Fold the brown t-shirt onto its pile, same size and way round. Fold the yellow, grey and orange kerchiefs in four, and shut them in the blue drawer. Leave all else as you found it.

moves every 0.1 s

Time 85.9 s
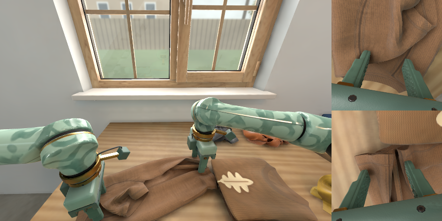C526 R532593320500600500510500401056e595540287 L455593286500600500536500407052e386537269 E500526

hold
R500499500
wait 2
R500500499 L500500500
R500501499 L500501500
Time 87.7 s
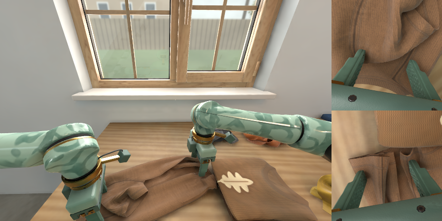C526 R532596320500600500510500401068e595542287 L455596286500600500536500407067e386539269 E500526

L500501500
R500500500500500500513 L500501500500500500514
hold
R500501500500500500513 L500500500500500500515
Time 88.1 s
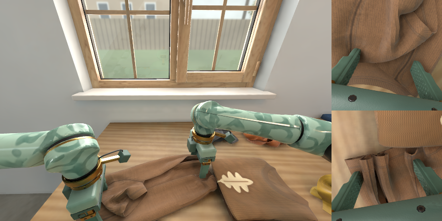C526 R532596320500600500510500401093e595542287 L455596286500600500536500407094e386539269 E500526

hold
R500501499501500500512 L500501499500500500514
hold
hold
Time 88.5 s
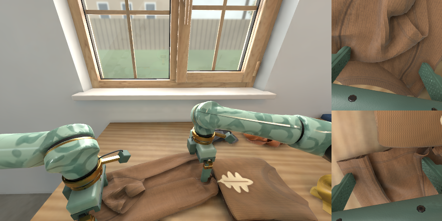C526 R532596320500600501510501401106e595542287 L455596286500600500536500407109e386539269 E500526

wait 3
R500500500 L500499500
R500497499500500500500 L500496500
R500493499 L500492499
R500487499 L501486499
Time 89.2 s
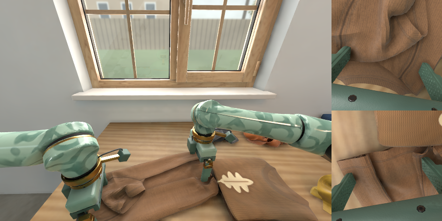C526 R532595320500600500510500401106e595541287 L455595286500600500536500407109e386538269 E500526

R500482500 L501482499
R500481500500500500500 L502481500499501500500
R499484499499500500491 L503484500499502500489
R500488499 L503489500500507501500
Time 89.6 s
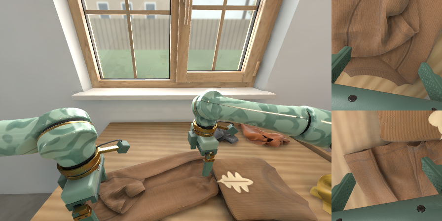C526 R532588320500600500510500401106e595537286 L456588286500600500535500406107e386534269 E500526

R500492500500500500491 L504493500500512501489
R500494500 L505495501500515500500
R500495500500500500492 L505496502500515500488
R500495500 L506496502500515500500
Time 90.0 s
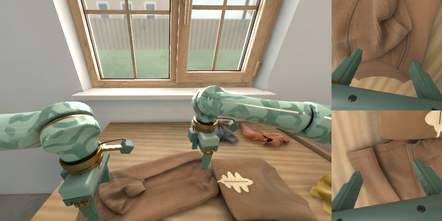C526 R532585320500600500510500401081e595535286 L458585287499600500516500401075e389532271 E500526

R500495501500500499493 L508496502500515500490
R500496501 L509497502500515500500
R500496501500500500491 L509497503500515500488
R500496502 L510498503500515499500
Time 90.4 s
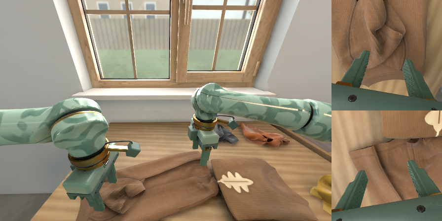C526 R532583321500600500510499401065e594534286 L461584288499600500494499400053e392530273 E500526

R500496502500500500492 L511498504500515499490
R500497502 L512498504500515500500
R500498502500500500492 L513498505500515500488
R501498502 L514498505500515500500
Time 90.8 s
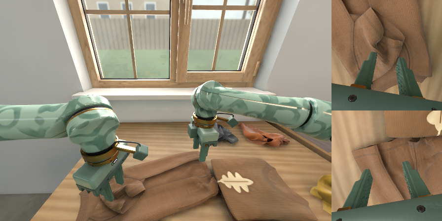C526 R532582322500600499510499401049e593533286 L466583290499600499472499404031e396529276 E500526

R500498502500500500494 L514498505501515500492
R500499502 L513499505501514500500
R500499502501500500497 L512499504500512500496
L509499503500509500500
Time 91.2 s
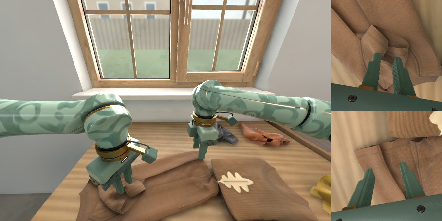C526 R532582323500600500510500401040e593533287 L472583293499600500453499412019e402527279 E500526

R501499501 L507499502500506499500
L504500501500503499500
L501500500
hold
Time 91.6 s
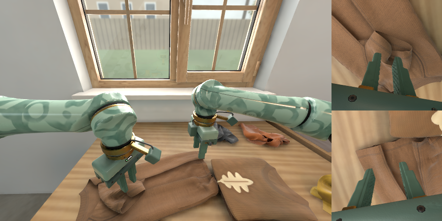C526 R532582324500600500510500401040e593533287 L474583293500600500448500415019e403527280 E500526

hold
L500500499500502500500
L499501499500504500506
L498502498500506500500
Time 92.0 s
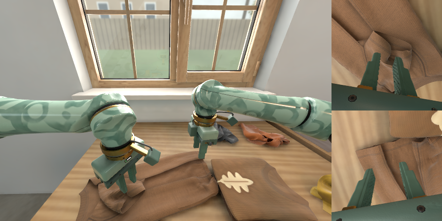C526 R532582324500600500510500401040e593533287 L474583293500600500446500416021e403527280 E500526

L498503498501509500510
L498505498501511500500
L498507499500512500506
L498508499500513500500
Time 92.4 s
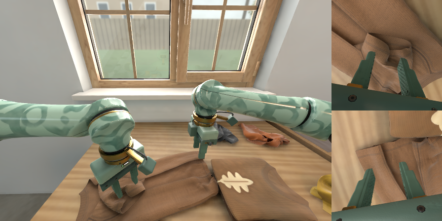C526 R532582324500600500510500401040e593533287 L473586293500600500432500427037e402528280 E500526

L498509499500513500503
L499509499500510500500
L500510499500508500500
L500510499
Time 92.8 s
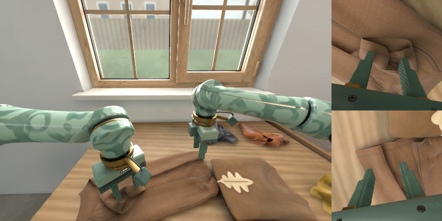C526 R532582324500600500510500401040e593533287 L472590293500600500422500437040e402529280 E500526

L500510499
L500508499
L500506500
hold
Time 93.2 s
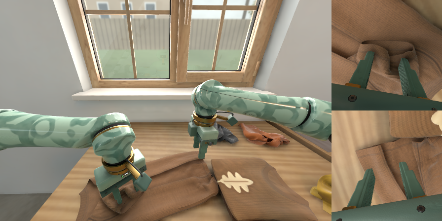C526 R532582324500600500510500401040e593533287 L472594293500600500422500437040e402531281 E500526

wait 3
L500500499
L500501499
L500501499
L500501499
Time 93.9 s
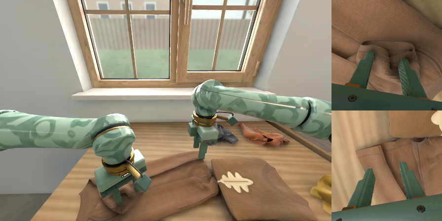C526 R532582324500600500510500401040e593533287 L472594293500600500422500437040e402532281 E500526

L500501499
L500501499
L500501499
L500501500
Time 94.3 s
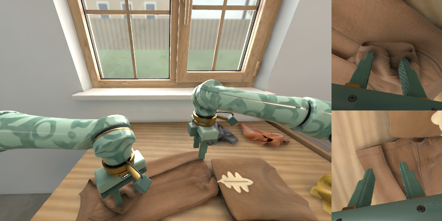C526 R532582324500600500510500401040e593533287 L472595292500600500422500437040e402532281 E500526

L500501500
L500501499
L500501499
L500501500
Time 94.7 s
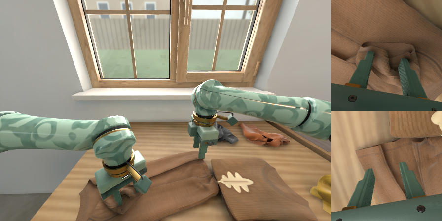C526 R532582324500600500510500401040e593533287 L472595292500600500422500437040e402533281 E500526

L500501500
hold
hold
L500501499501500500510
hold
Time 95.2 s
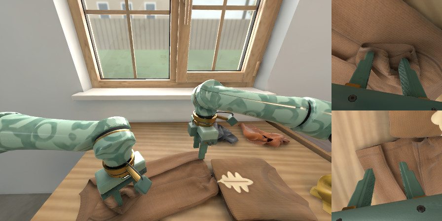C526 R532582324500600500510500401040e593533287 L472596292500600500422500437040e402533281 E500526

hold
L500499500
L500496500500500500511
L500497499
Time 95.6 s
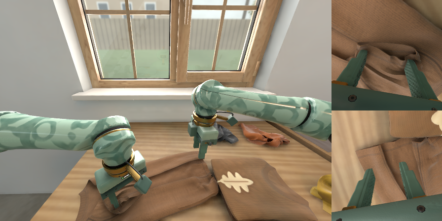C526 R532582324500600500510500401040e593533287 L472595292500600501422500437061e402532281 E500526

L500500499
L500502499
L500502500
hold
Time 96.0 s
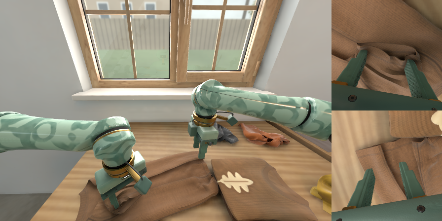C526 R532582324500600500510500401040e593533287 L472596292500600501422500437061e402533281 E500526

hold
hold
L500501499
hold
hold
hold
hold
hold
L500501500
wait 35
L500500499500500500511
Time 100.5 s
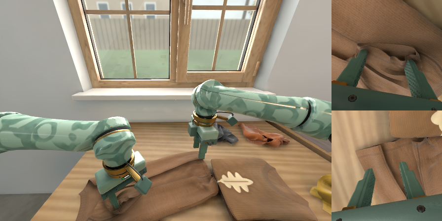C526 R532582324500600500510500401040e593533287 L472596292500600501422500437063e402533281 E500526

hold
L500501500500500500510
L500500500
hold
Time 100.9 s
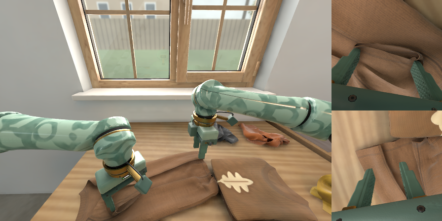C526 R532582324500600500510500401040e593533287 L472595293500600500422500437082e402533281 E500526

hold
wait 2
L500497499
L499493499
L499488499500501500500
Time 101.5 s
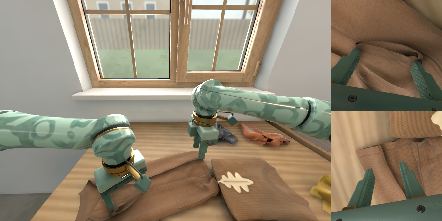C526 R532582324500600500510500401040e593533287 L472594292500600501422500437082e402532281 E500526

L500485499499501499490
L501482500499501499490
L502480501500500500491
L505479502
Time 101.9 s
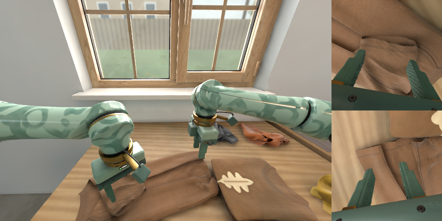C526 R532582324500600500510500401040e593533287 L473586293500600500422500438062e402528280 E500526

L508479504500500500486
L510481505
L512482507500500500491
L513484507
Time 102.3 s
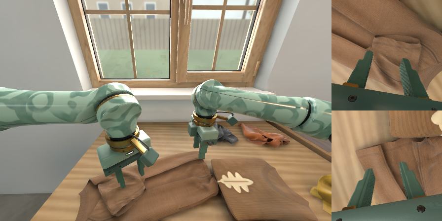C526 R532582324500600500510500401040e593533287 L477578296500600500422500438044e406523281 E500526

L513486507500500500496
L510490506
L507493504
L504496502
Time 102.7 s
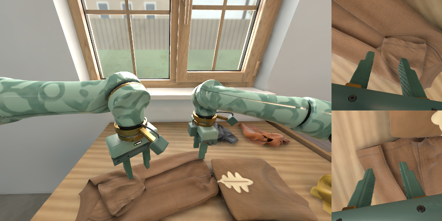C526 R532582324500600500510500401040e593533287 L481575298500600499422500438040e411521282 E500526

hold
hold
hold
R500499500500498500500
R500499501500495500500 L500500498501501500500
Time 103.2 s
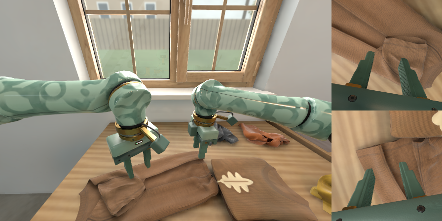C526 R532582324500600500512500401040e593533287 L481575298500600500422500438040e411521282 E500526

R499499502500492500500 L501500497501502500500
R499499503500489500500 L501499497500503500500
R499499504500486500500 L503499497500504500500
R500499505500485500500 L504500497500504500500
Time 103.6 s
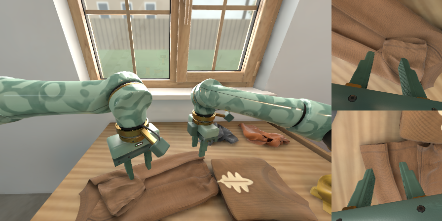C526 R532582325500600500529500404040e592535287 L482575297500600500419500442040e412520282 E500526

R500500504500484500500 L505500497500504500500
R500499504500484500500 L506500498500504500500
R499499504500484500500 L508500498500504500500
R499499504500484500500 L510500497500504500500
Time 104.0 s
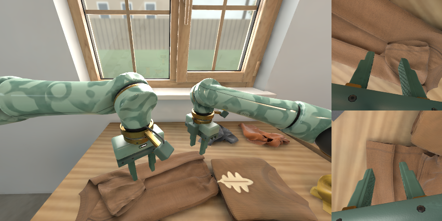C526 R532582327500600499550499414040e591537288 L485575297500600500415500447040e414520283 E500526

R500499504500484500500 L511500497500504500500
R500499504500484500500 L511500498500504500500
R499500503500484500500 L512500498500504500500
R499500503500484501500 L513500498500504500500
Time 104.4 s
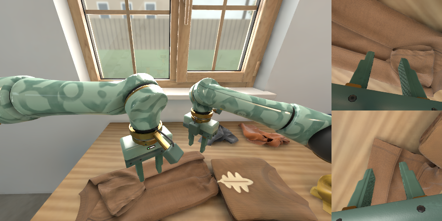C526 R532582329500600499569499428040e589540289 L490575296500600500412500452040e418520284 E500526

R500499503500485501500 L514501498500505499500
R500499503500485500500 L514501499501505499500
R499499503500484500500 L515501499501504500500
R499499503501484500500 L516501499500504500500
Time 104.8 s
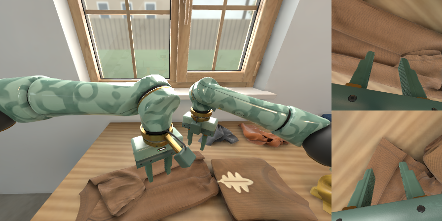C526 R532582331500600499584500446040e588542290 L496576296500600501409500457040e424520286 E500526

R500499502501484500500 L516501498500504500500
R499499502500484500500 L516501498500504500500
R499499502500484500500 L517501499500504500500
R499500501500484500500 L518502499500504500500
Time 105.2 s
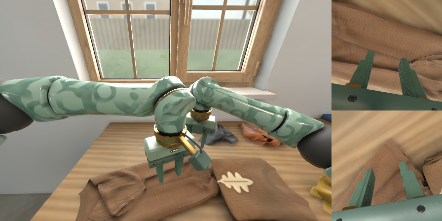C526 R531582332500600500594500467040e587544290 L503576296500600500407500463040e431520287 E500526

R499500501500485500500 L519502499500505500500
R499500501500486500500 L521503499500505499500
R499501501500486500500 L524505499500506499500
R500503501500486500500 L528508500501506500500
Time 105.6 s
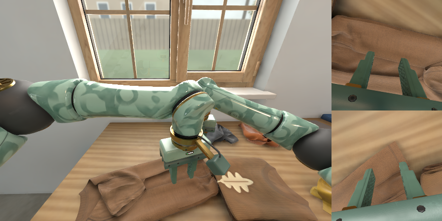C526 R531582332500600499599500487040e585546291 L512578296500600500404500471040e440521288 E500526

R499504501500487500500 L533510500501507500500
R499504501501487500500 L535512500500507500500
R499505501501488500500 L533512500500506499500
R499504500500490500500 L529511500500505499500
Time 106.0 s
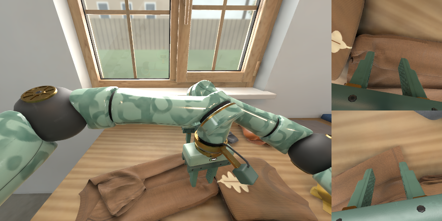C526 R531585333500600500600500506040e584550291 L526583296500600500402500479040e454524288 E500526

R499503500500492500500 L522508500501504499500
R499502499500494500500 L516505500
L508502500500501500500
hold
